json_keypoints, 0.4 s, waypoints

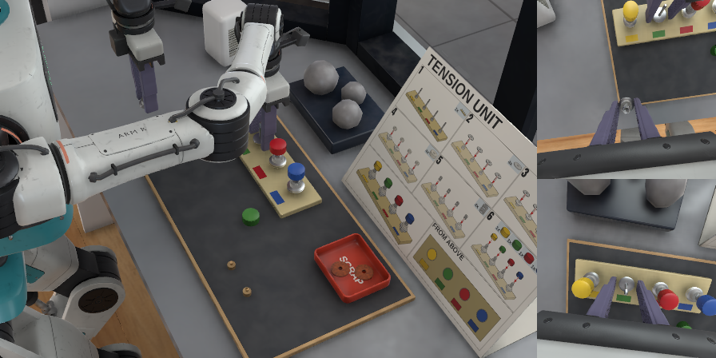R 501 82 43, 0 0 -100, 14 -99 0, 42. L 305 161 124, 0 0 -100, 14 -99 0, 31. Base. Camera 164 -927 1066, 22 64 -73, 95 -32 1
{"right": {"points": [500.9, 81.3, 163.3, 496.1, 112.6, 43.4, 505.0, 51.1, 43.1]}, "left": {"points": [304.5, 160.4, 244.1, 308.5, 135.3, 124.1, 301.2, 185.8, 124.1]}, "base": [0.0, 0.0, 0.000]}

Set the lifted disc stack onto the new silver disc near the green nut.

{"right": {"points": [499.2, 77.7, 220.0, 494.5, 109.0, 100.2, 503.4, 47.6, 99.9]}, "left": {"points": [304.3, 160.5, 244.2, 308.3, 136.8, 124.2, 301.4, 184.2, 124.2]}}
